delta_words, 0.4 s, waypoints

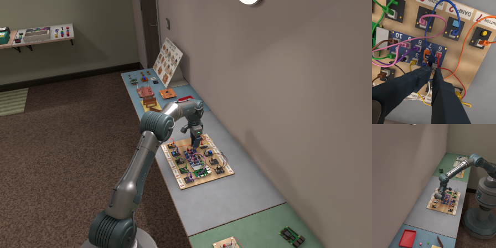R 21 1002 1197, 0 100 0, -35 0 94, 8. Base. Camera 1063, -2 58 81, 100 3 0

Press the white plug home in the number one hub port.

R down 16 near 2 tipaway 0 open 1 B500500500
